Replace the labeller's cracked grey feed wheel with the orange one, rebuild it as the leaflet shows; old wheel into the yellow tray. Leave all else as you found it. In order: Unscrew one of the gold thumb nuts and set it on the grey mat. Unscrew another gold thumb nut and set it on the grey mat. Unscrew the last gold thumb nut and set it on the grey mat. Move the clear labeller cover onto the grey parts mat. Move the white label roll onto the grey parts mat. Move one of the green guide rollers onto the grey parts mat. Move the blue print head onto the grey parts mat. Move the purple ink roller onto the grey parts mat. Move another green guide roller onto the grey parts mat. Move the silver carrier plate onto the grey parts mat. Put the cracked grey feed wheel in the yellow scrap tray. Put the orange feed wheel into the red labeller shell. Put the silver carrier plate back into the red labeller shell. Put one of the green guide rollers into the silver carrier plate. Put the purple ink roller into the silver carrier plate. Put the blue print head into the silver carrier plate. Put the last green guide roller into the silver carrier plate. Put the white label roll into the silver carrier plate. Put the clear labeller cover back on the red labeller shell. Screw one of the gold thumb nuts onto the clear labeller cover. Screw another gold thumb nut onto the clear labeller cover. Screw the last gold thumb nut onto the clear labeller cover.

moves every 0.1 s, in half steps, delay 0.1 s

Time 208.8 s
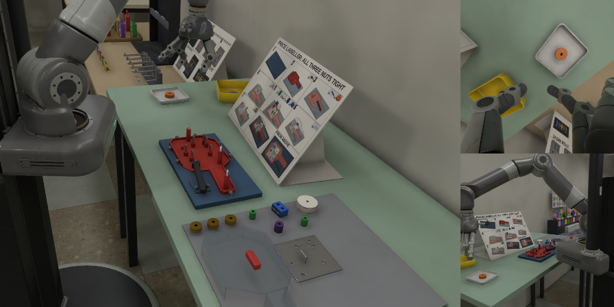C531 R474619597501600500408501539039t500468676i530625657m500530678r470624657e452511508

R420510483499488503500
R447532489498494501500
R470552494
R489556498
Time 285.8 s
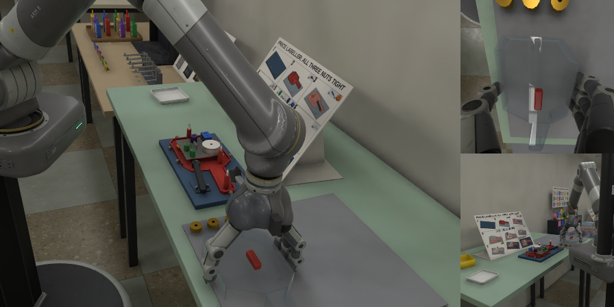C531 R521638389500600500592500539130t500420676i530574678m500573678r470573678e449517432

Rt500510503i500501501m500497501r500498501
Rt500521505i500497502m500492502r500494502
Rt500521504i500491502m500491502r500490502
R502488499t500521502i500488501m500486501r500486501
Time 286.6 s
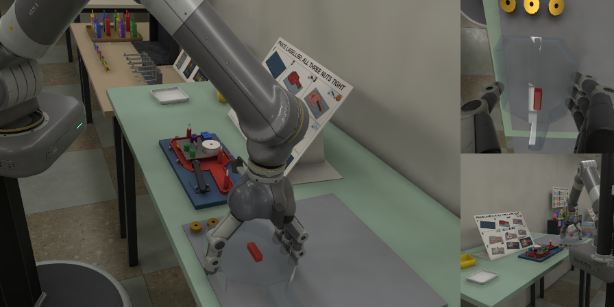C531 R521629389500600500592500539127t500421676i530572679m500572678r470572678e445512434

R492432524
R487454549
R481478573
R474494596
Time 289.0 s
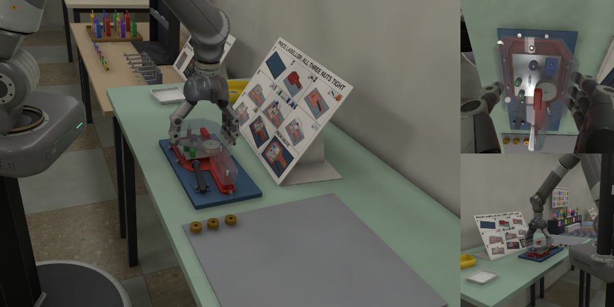C531 R493628489500600500592500538128t500421676i530572679m500572678r470572678e421495467

hold
R500502500
hold
hold
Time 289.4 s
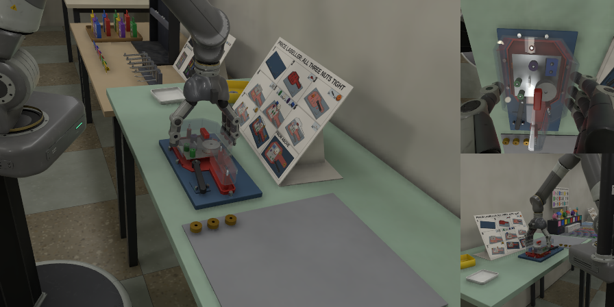C531 R493628489500600500592500538128t500421676i530572679m500572678r470572678e421495467

hold
R500502500500498500500
R500506500
R502510499
R500510500
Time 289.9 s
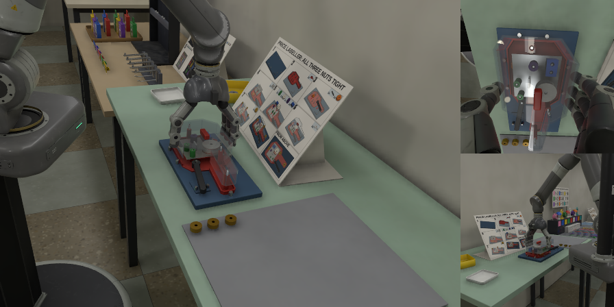C531 R493629489500600500592500539128t500421676i530572679m500572678r470572678e422496467

R500506500
hold
hold
hold
hold
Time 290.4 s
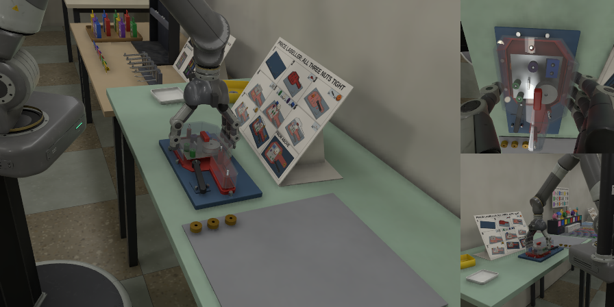C531 R494630489500600500592500539128t500421676i530572679m500572678r470572678e423496467

hold
R499498498
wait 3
R500508500
R500516500
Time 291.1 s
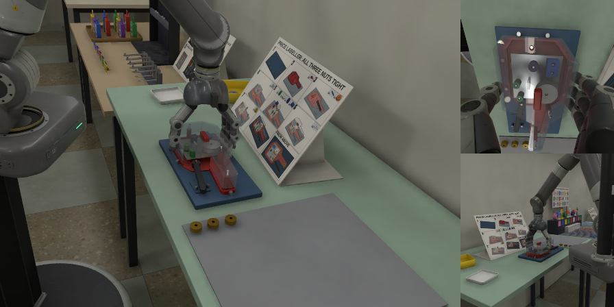C531 R493631489500600500592500539128t500421676i530572679m500572678r470572678e423496467

R500512500
hold
hold
R500500500t500517503i500494501r500494501
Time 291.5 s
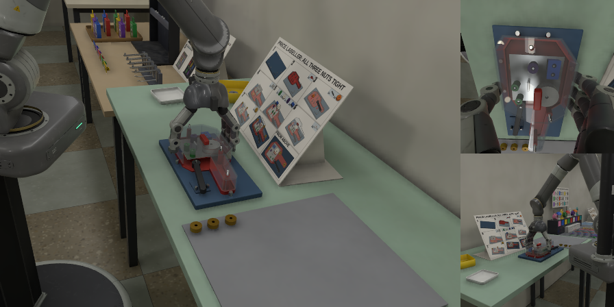C531 R493633489500600500592500539128t500421676i530572679m500572678r470572678e424496468

Rt500512503i500501501m500492502r500498501
Rt500500503i500516498m500501503r500520497
Rt500489500i500530493m500507502r500533492
R500500500t500486499i500545481m500511501r500540485
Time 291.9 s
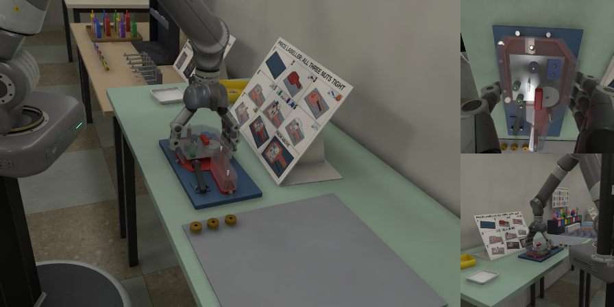C531 R493632489500600500592500539133t500419678i530586678m500576680r470589677e424496468

Rt500491499i500531485m500511499r500529486
Ri500517489m500511498r500518488
Rt500498500i500510491r500511492
Rt500497499r500509493
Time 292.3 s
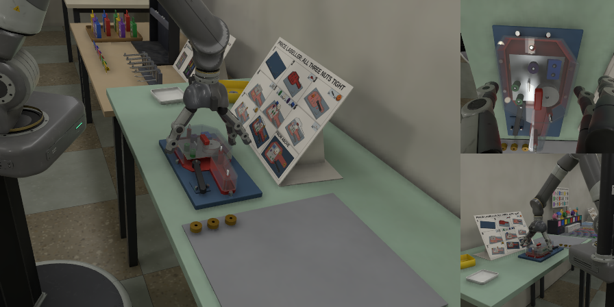C531 R493633489500600500592500539152t500410677i530618662m500589678r470619661e424496468

R500496500t500503500m500496500
R500480500t500511500i500503498m500488500
R499460498t500511500m500488500
R500444493500498500500t500510499m500489499
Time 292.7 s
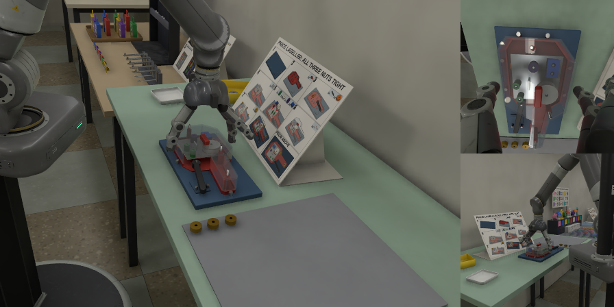C531 R493628489500600500592500539139t500417677i530625656m500579679r470625656e421495467

R501440483500494500500t500508499m500489499
R501458461500480500500t500507500m500489500
R501478440498462501500t500506500m500488500
R503492424498446501500t500507499m500487500
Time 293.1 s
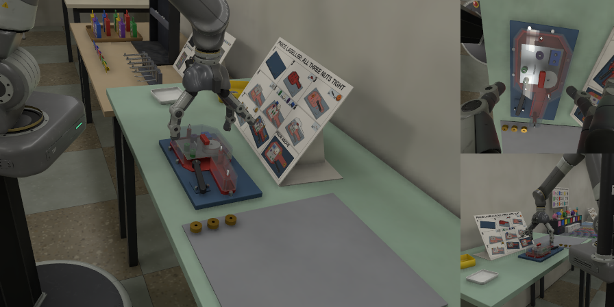C531 R493619481501600500584500554118t500425677i530625657m500567678r470625656e414493464

R503498417501436502500t500507499m500488500
R502500415501430502500t500508499m500488500
R502502415500428500500t500509500m500488500
R501502418497428499500t500509500m500488500
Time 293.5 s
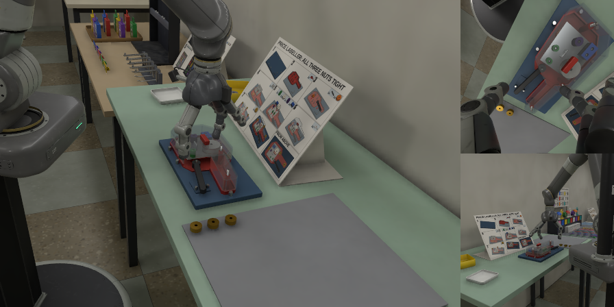C531 R494618462500600501545499589095t500434676i530625657m500552678r470625656e413492459

R501500418497428499500t500510500m500488500
R501500418498428501500t500510500m500488500
R501500418500428500500t500510500m500488500
R502500415500430500500t500510500m500488500
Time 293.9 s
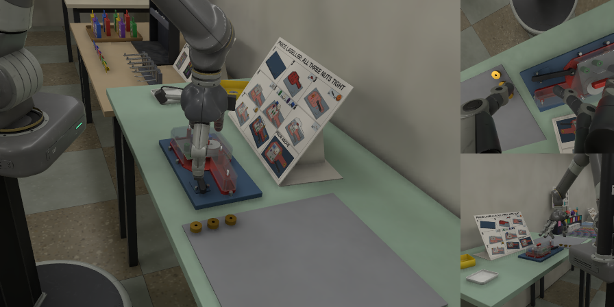C531 R494619443500600501490499600071t500444676i530625657m500538678r470625657e414493454

R502500412497430499500t500511500m500490500
R502500412497432499500t500512500m500495500
R501504418500442500500t500512500m500497500
R502512427500454500500t500512500
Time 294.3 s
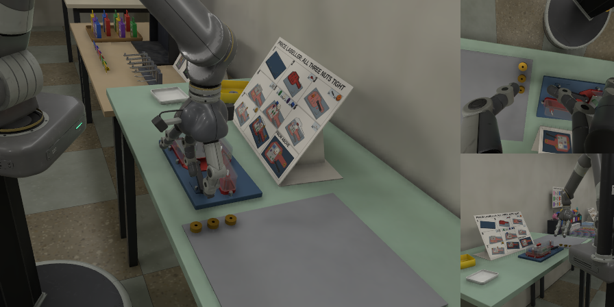C531 R494619424500600501443499582050t500456676i530625657m500529678r470625657e416494448

R500534450497472499500t500512500
R501552473497490499500t500501500m500497500
R501554490t500506499i500497502m500488497r500497502
R501544497t500505500i500499500m500499500r500499500e526512495
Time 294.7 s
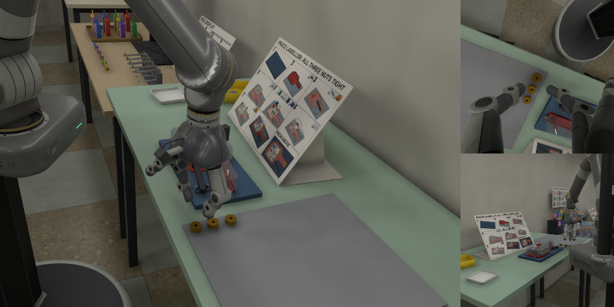C531 R494629417499600500433500574039t500464676i530624657m500526678r470624657e423497443

R498524501t500509498i500498502m500492497r500498502e514506503
R498508501t500502500i500502498m500506501r500502498
Rt500502500m500505501
Rt500500501
